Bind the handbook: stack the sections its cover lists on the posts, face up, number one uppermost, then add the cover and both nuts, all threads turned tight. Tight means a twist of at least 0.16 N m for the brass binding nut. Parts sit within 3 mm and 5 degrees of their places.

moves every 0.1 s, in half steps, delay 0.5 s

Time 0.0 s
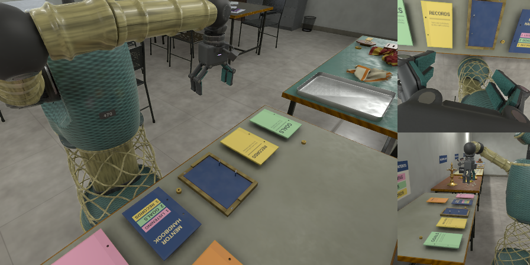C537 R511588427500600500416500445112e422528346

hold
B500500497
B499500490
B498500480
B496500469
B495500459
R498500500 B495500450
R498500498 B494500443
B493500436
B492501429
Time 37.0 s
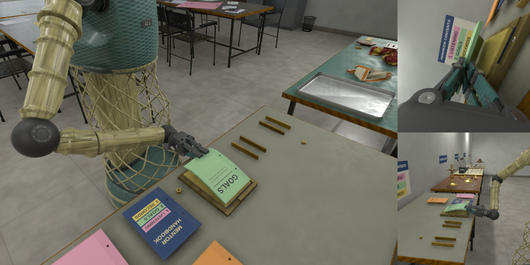C537 R502647409564484425512599489006e384604381

R497504504508500510500e488498500
R497506504514500515500
R499504504510500510500
hold
R500500502
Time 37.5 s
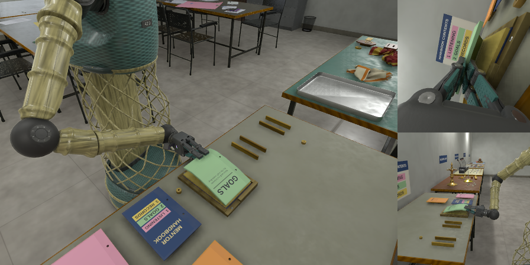C537 R502648408564486425510599491006e383603381

hold
hold
R500498502500500500500
R498500502
R498500502502498502500
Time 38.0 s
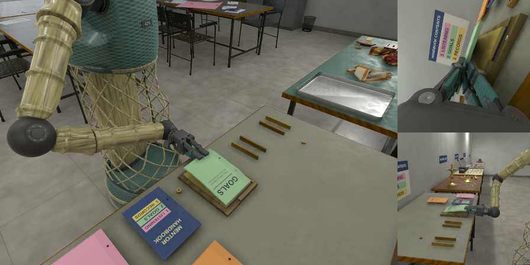C537 R502649409565496424503600498006e382603381

R496502501
R495502503502500502500
R497502504502500502500
R500500502502500502500
R502500500502500502500
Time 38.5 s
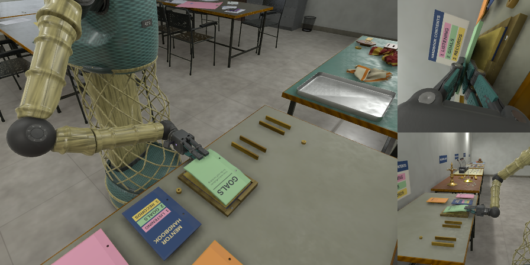C537 R502649409565497424503600498006e382602381

R500500500503500505500
hold
R498498500504500503500
R498498502507500505500
R497498504510500512500
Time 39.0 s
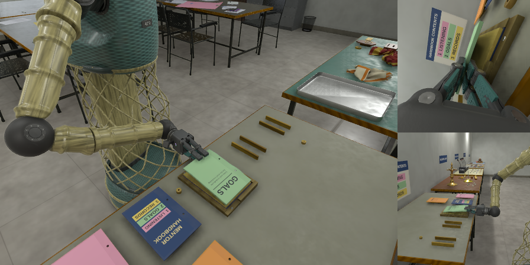C537 R502650409565500424500600500006e381602380

R499500504512500514500
R500500502510500510500
R500500502507500505500
hold
R500500500500500502500
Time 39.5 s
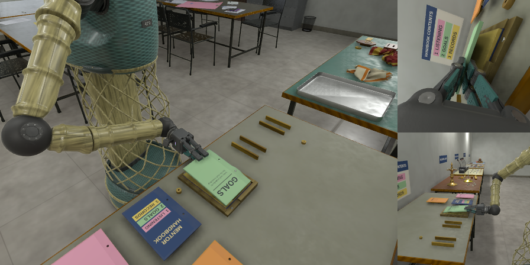C537 R502650409565509425494600506006e380599379

hold
hold
R500498502502500502508
R500494502505500505512
R498492502508500510500
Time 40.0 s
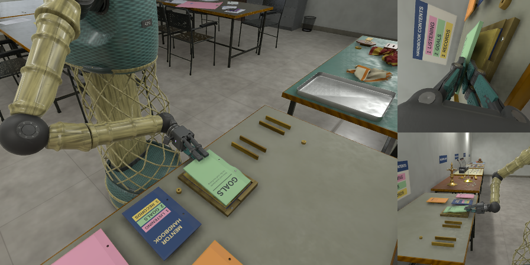C537 R502650409565516425489599511006e380598378

R495490503512500512500e489488494
R489494504514500513500
R483500505514500513500
R479506504512500514500
R477506506512500514500
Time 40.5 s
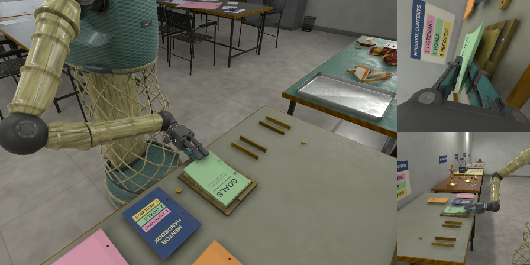C537 R501649409564520426486598514019e380597378

R476502508510500512500
R476496510510500510500
R476484510
R474470508504500503507
R465470494e463476493
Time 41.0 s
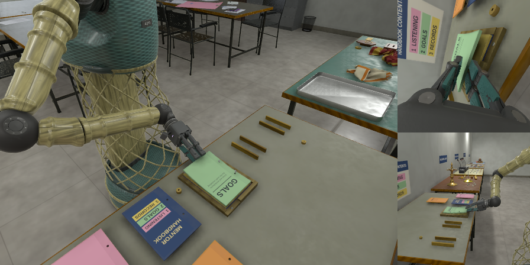C537 R497649410561536429474593525019e376593376

R452476475500502500510e444464492
R435486454e425444489
R428494437e413428489
R423498430500500498500e408422494
R421498427e409416498
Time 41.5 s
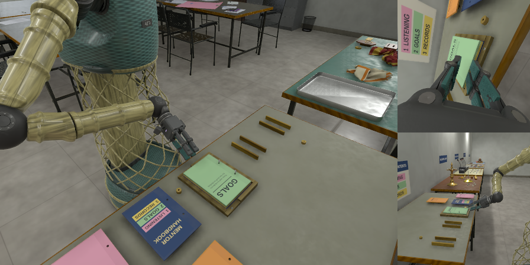C537 R490645412558544432468590531026e372589373

R419500427e412414503
R419500427e417414508
R417500427502502500500e423416513
R419498427
R419498429500502498500
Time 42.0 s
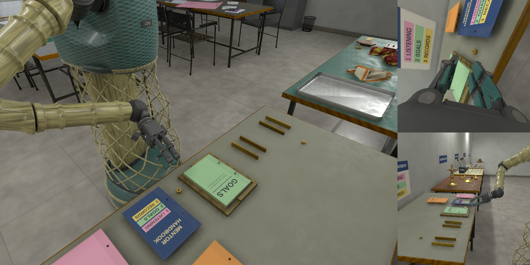C537 R472643397558544432469590531033e352573371

R419498429
R419500427
R421498429
R421498429502500500500
R423498432502500498500
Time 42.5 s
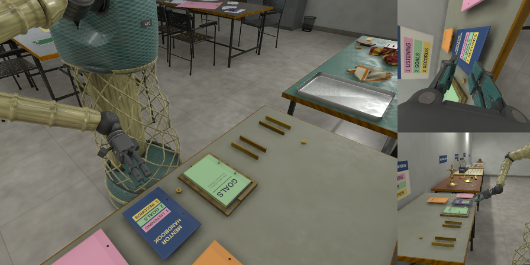C537 R448642375558544431470590532033e327546375

R424498434e472444521
R430500437e479452517
R439500445500502500500e483460513
R449498455
R461498467
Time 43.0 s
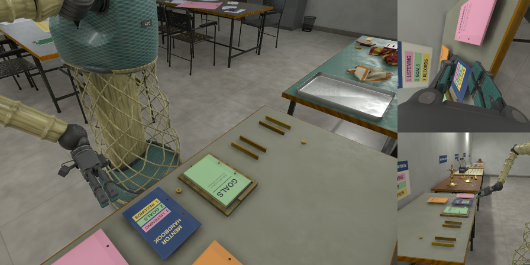C537 R429642358558544432470590533033e316531380

R477498480
R492498490
R498498498
hold
hold
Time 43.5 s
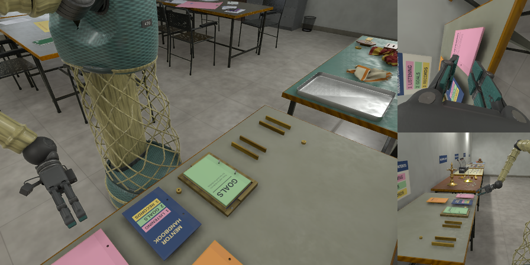C537 R412642342558544432472590533033e310518385

R506514499493500495500
R513530494486500487500
R520544489479500482500
R524546488475498479500
R524536488480498484500
R523520486490500490500
